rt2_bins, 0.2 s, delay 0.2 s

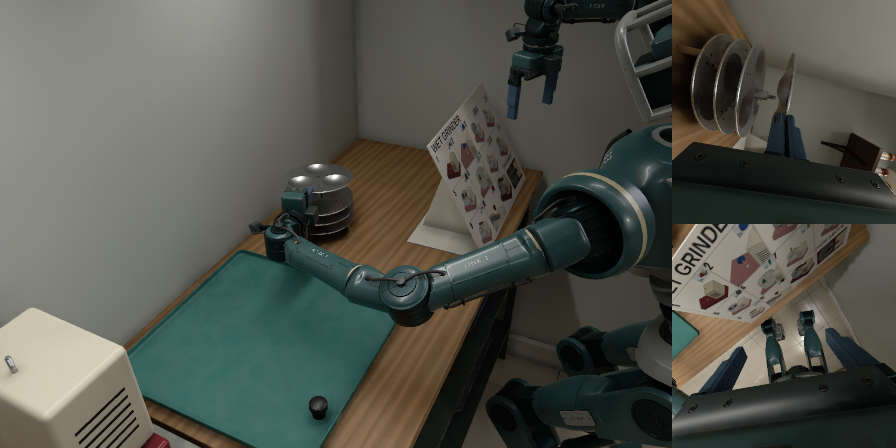R 352 -16 326, 0 0 -100, 0 -100 0, 110. L 624 396 148, 64 -77 -4, 2 -3 100, 2. Base. Camera -335 999 809, 68 -48 -55, -60 -80 -5

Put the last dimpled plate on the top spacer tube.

0 128 128 128 128 128 128 0 128 128 128 128 128 128 255 128 128 128
